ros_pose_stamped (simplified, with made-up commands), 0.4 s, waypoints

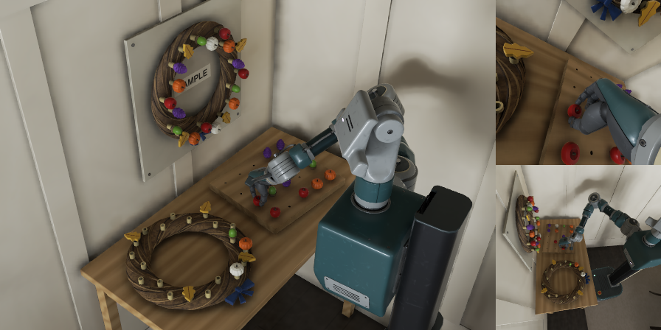R 507 -290 56, 3 0 -100, 90 -43 2, 16, tips 15 24 124, 15 67 125, 6 44 71, -9 40 63, -21 39 57. Base. Camera -247 903 1317, 43 -65 -62, -83 -56 0
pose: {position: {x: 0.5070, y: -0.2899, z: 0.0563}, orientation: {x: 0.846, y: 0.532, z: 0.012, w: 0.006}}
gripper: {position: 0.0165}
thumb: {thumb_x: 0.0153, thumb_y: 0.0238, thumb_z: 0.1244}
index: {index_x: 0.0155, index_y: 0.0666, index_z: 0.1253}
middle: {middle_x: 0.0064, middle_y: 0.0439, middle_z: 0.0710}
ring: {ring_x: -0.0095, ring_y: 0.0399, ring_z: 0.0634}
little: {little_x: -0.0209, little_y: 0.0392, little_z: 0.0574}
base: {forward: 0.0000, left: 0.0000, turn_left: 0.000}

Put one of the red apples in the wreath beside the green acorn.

pose: {position: {x: 0.5071, y: -0.2896, z: 0.0639}, orientation: {x: 0.846, y: 0.533, z: 0.011, w: 0.006}}
gripper: {position: 0.0019}
thumb: {thumb_x: 0.0161, thumb_y: 0.0313, thumb_z: 0.1226}
index: {index_x: 0.0162, index_y: 0.0593, index_z: 0.1235}
middle: {middle_x: 0.0064, middle_y: 0.0439, middle_z: 0.0671}
ring: {ring_x: -0.0095, ring_y: 0.0400, ring_z: 0.0598}
little: {little_x: -0.0209, little_y: 0.0392, little_z: 0.0549}
base: {forward: 0.0000, left: -0.0005, turn_left: 0.000}
